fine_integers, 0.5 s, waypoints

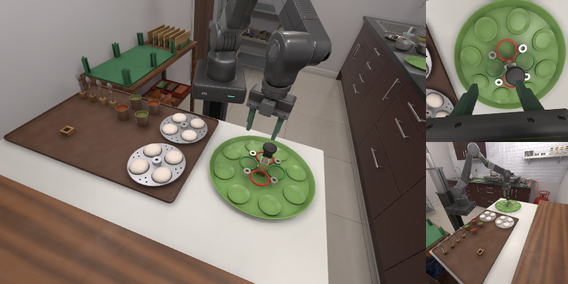R 601 114 169, 0 0 -100, 42 91 0, 64. Base. Camera 1092 -43 552, -74 4 -67, -4 99 10
60087,11441,16862,6778,30652,-12,6375,0,0,0

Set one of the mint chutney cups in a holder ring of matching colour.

52529,-6004,14029,14146,28011,9,6375,0,1,2
